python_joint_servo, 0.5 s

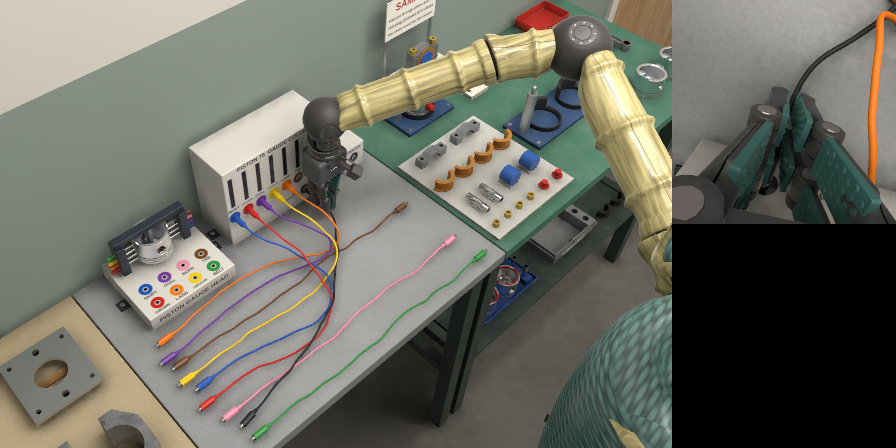R joints 117 34 57 93 -70 -72 56, 819 -159 45, 4 -1 -100, 11 99 0, 5. Torso joints 471. Camera 131 654 1174, 41 -52 -75, -78 -63 0
arm.servo_j([2.040, 0.587, 0.992, 1.616, -1.218, -1.249, 0.982])
arm.gripper.move(0.005)
torso.move(0.471)

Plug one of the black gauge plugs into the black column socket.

arm.servo_j([2.037, 0.578, 0.990, 1.592, -1.220, -1.244, 0.969])
arm.gripper.move(0.000)
